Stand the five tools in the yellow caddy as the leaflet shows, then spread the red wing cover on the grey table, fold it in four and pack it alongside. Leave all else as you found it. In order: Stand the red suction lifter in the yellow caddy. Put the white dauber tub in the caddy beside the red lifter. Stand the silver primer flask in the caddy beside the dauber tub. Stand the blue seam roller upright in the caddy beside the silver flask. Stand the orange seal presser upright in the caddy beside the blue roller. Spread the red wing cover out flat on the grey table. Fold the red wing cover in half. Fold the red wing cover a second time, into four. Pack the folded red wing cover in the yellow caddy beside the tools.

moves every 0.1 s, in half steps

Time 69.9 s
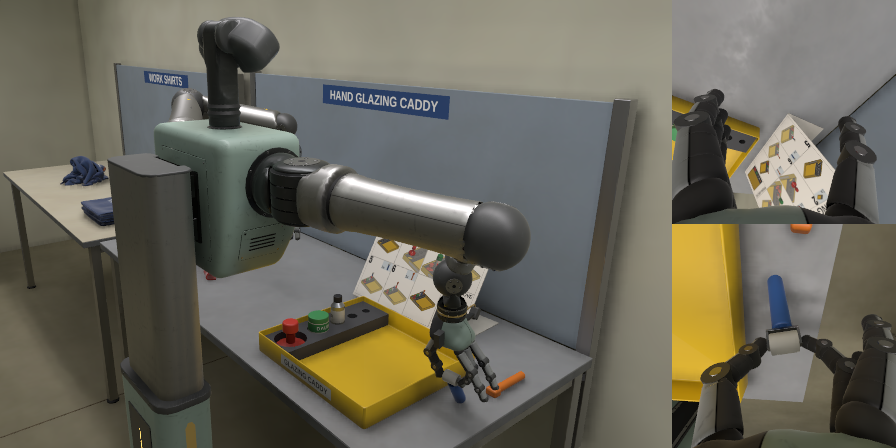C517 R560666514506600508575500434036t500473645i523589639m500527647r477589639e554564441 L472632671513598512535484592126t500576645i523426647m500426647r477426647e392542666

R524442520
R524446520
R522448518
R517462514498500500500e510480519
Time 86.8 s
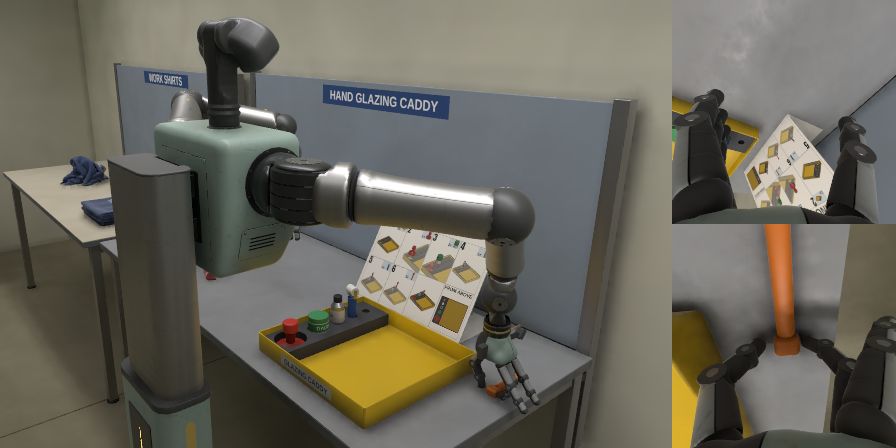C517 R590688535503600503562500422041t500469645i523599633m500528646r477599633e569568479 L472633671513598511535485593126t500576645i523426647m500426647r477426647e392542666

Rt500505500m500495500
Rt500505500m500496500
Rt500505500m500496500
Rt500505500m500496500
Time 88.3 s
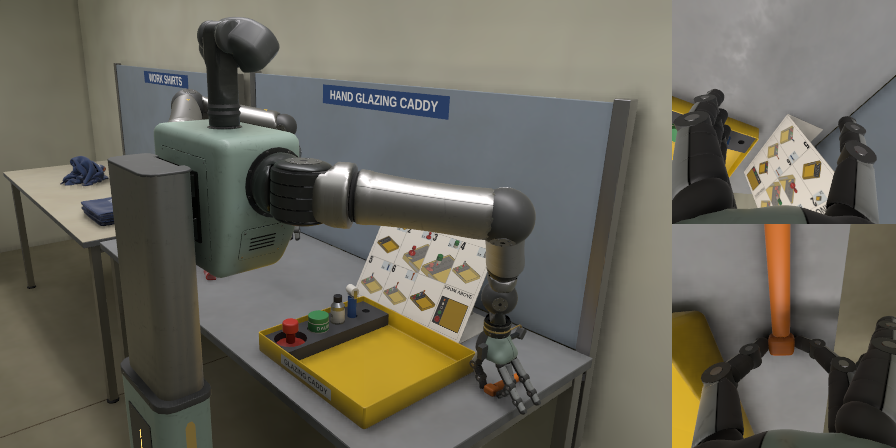C517 R590688535503600503562501422028t500474645i523597634m500519646r477596635e569568478 L472633671513598511535485593126t500576645i523426647m500426647r477426647e392542666

Ri500499501
R500494496i500498501
R502482498
R506462503i500499501r500502498
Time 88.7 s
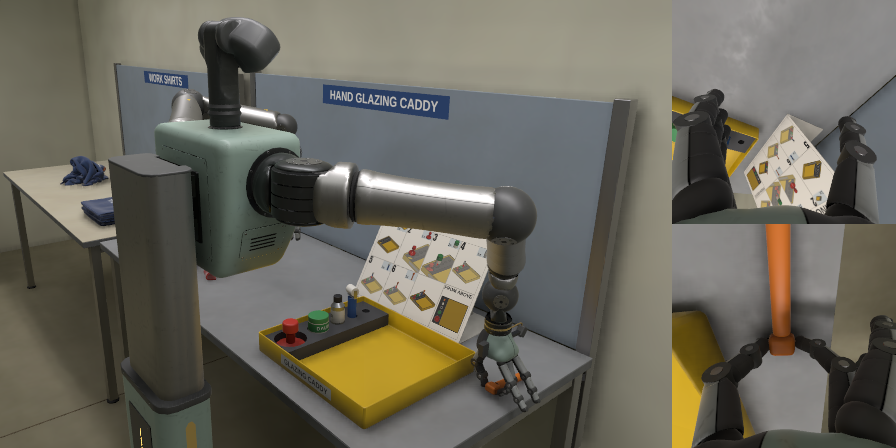C517 R591686535503600503562500422027t500474645i523595635m500519646r477596635e569567478 L472633671513598511535485593126t500576645i523426647m500426647r477426647e392542666

R508446505i500500501
R509436507
R509434509i500500499
R513434511498500500500
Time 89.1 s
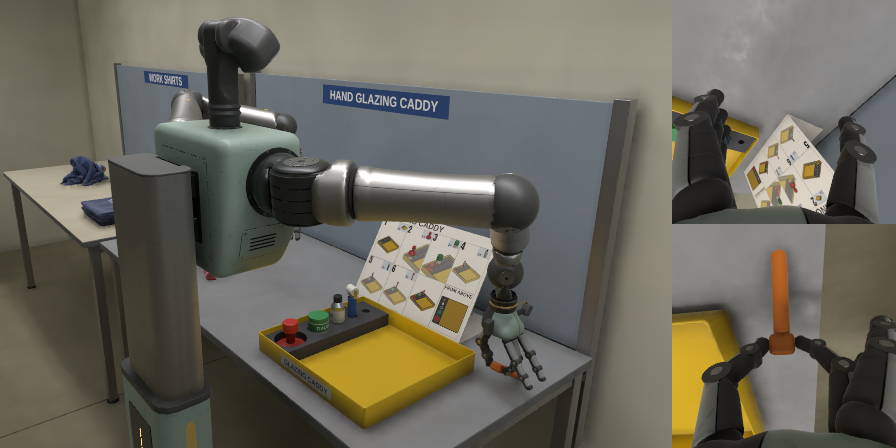C517 R593672537504600503562500421027t500475645i523595635m500519646r477593637e569561476 L472632671513598511535485593126t500576645i523426647m500426647r477426647e392542666

R517438514
R522440518i500500501
R524442520
R524444520
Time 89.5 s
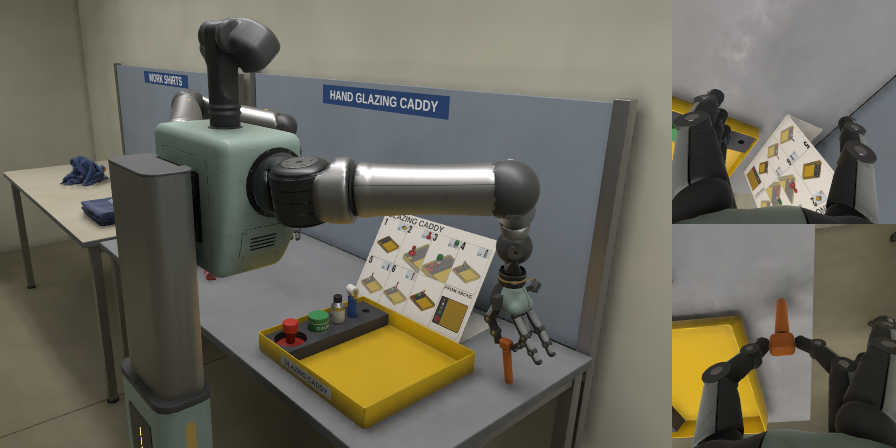C517 R598660541504600502562499422027t500475645i523596635m500519646r477593637e569555478 L472633671513598511535485593126t500576645i523426647m500426647r477426647e392542666

R522448518
R517462514i500502499
R509476507
R504486502
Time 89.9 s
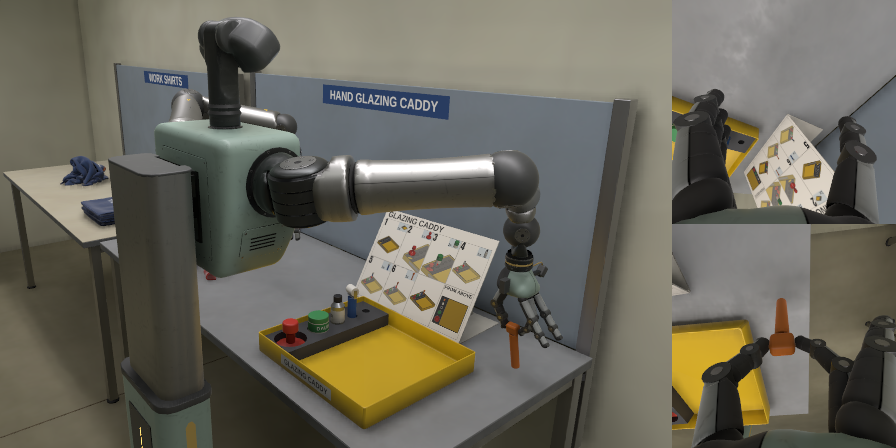C517 R602652544504600502562499421027t500475645i523596635m500519646r477593637e570552481 L472633671513598511535485593126t500576645i523426647m500426647r477426647e392542666

hold
hold
hold
hold
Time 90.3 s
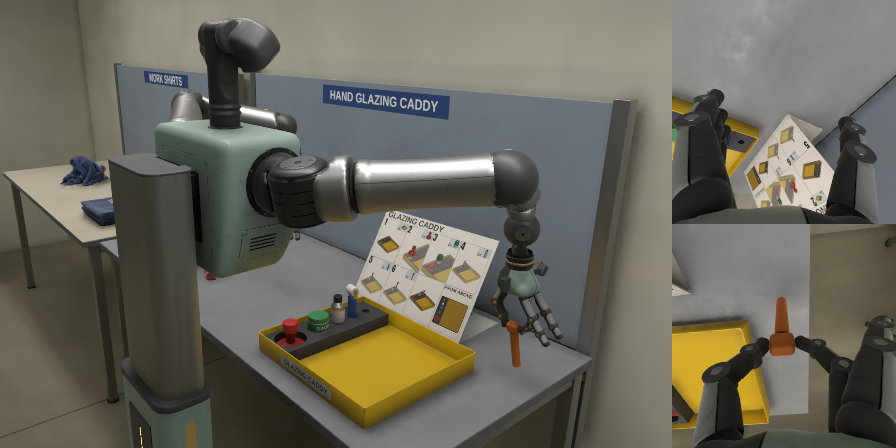C517 R602652544504600502562499422027t500475645i523596635m500519646r477593637e570552481 L472632671513598511535485593126t500576645i523426647m500426647r477426647e392542666

hold
R498500498
hold
hold
